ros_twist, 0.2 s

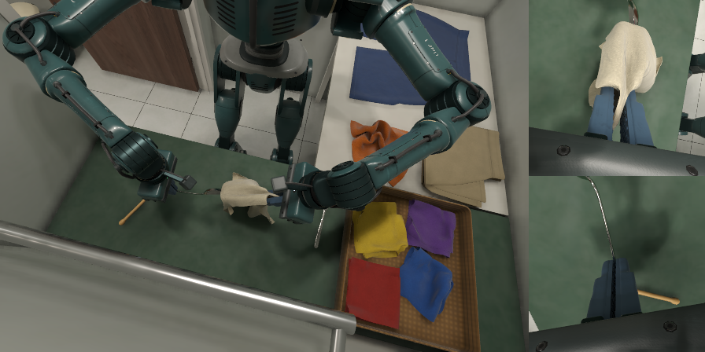R 483 -155 914, 1 0 -100, 100 4 1, 2. L 486 100 1003, -3 -57 -82, -100 4 0, 8. Base. Camera 638 89 1530, -36 -2 -93, -17 99 5

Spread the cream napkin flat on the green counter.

right_twist: {linear: {x: 0.000, y: 0.000, z: 0.000}, angular: {x: 0.00, y: 0.00, z: 0.00}}
right_gripper: {position: 0.000}
left_twist: {linear: {x: -0.002, y: 0.023, z: -0.009}, angular: {x: 0.00, y: 0.00, z: 0.00}}
left_gripper: {position: 0.005}
cmd_vel: {linear: {x: 0.000, y: 0.000}, angular: {z: 0.00}}
